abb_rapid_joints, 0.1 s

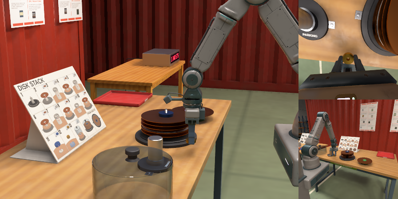R joints 8 29 3 123 -3 28 -4, 472 -33 58, 0 0 -100, 5 -100 0, 34. Torso joints 569. Base. Camera 443 1352 547, 13 -96 -24, -99 -13 0
MoveAbsJ [7.5,29.0,3.4,123.3,-3.3,27.8,-4.4], vmax, fine, tool0;
g_MoveTo 34.2;
Set_torso [569.2];
Set_base [0.0,0.0,0.0];

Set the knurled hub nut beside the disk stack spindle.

MoveAbsJ [7.2,33.4,3.0,123.7,-3.6,22.8,-4.1], vmax, fine, tool0;
g_MoveTo 0.3;
Set_base [0.1,0.0,0.0];
